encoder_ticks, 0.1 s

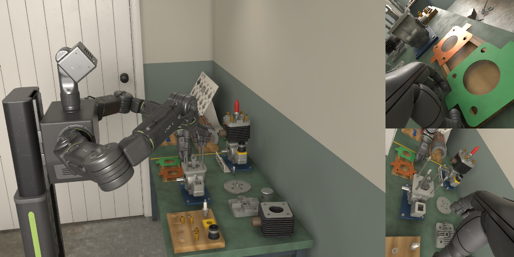R joints 120 70 -96 115 115 -69 -9, 443 -216 279, 0 0 -100, 56 83 0, 81, tips 13 -10 103, 18 89 104, 3 90 105, -11 90 102, -24 88 86. L joints 75 65 -91 89 121 -64 -79, 475 284 7, 0 0 -100, 2 100 0, 19, tips 13 -17 90, 14 -62 91, 5 -37 63, -8 -34 56, -18 -33 50. Torso joints 621. Base. Camera 236 -1392 776, 16 93 -34, 98 -18 -2
3419,2841,957,3352,3357,1260,1943,81,13,-10,103,18,89,104,3,90,105,-11,90,102,-24,88,86,2903,2785,1012,3065,3430,1321,1145,19,13,-17,90,14,-62,91,5,-37,63,-8,-34,56,-18,-33,50,621,0,0,2048

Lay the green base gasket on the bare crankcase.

3419,2841,957,3352,3357,1260,1943,81,13,-10,103,18,89,104,3,90,105,-11,90,102,-24,88,86,2903,2786,1012,3066,3430,1320,1145,12,14,-22,90,15,-57,91,5,-37,63,-8,-34,56,-18,-34,50,621,0,0,2048
